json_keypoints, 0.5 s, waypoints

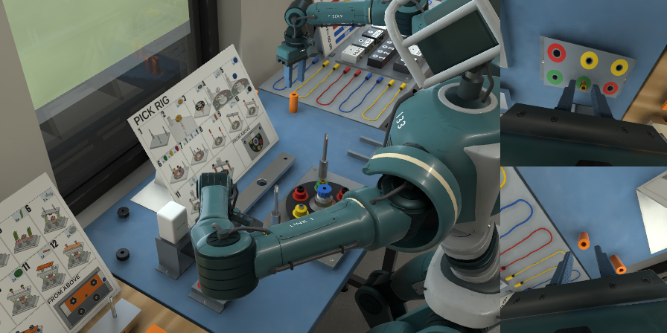R 583 -359 910, 0 0 -100, 26 97 0, 40. L 389 287 842, 1 0 -100, 0 100 0, 30. Base. Camera -139 934 1780, 44 -64 -63, -83 -56 -1
{"right": {"points": [582.3, -358.0, 1029.6, 574.9, -387.8, 909.7, 590.3, -329.3, 909.5]}, "left": {"points": [388.5, 286.7, 962.0, 389.3, 311.8, 842.1, 389.3, 262.3, 842.0]}, "base": [0.0, 0.0, 0.000]}

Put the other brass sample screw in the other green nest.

{"right": {"points": [582.3, -358.1, 1029.2, 574.9, -387.8, 909.4, 590.3, -329.4, 909.1]}, "left": {"points": [388.7, 286.8, 962.0, 388.5, 296.5, 842.0, 388.5, 276.5, 842.0]}, "base": [-0.1, -0.1, 0.000]}
